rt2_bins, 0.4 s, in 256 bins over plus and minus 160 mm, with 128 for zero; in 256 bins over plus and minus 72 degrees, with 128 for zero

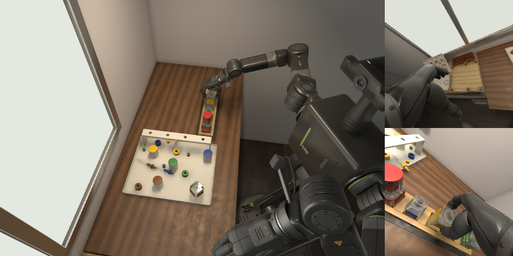R 230 -615 129, 0 0 -100, 90 -43 0, 45, tips 15 16 124, 23 76 125, 6 76 125, -10 42 56, -22 41 51. L 477 234 561, 0 0 -100, -100 0 0, 96, tips 15 12 123, 21 -106 124, 4 -106 125, -13 -107 122, -28 -104 102. Base. Camera 618 339 1154, -17 -59 -79, -96 28 0

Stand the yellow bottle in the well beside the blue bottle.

0 127 128 123 128 128 128 176 128 128 128 128 128 128 128 128 128 128 128 128 128 128 128 128 128 128 128 128 128 0 128 128 128 128 128 128 128 128 128 128 128 128 128 128 128 128 128 128
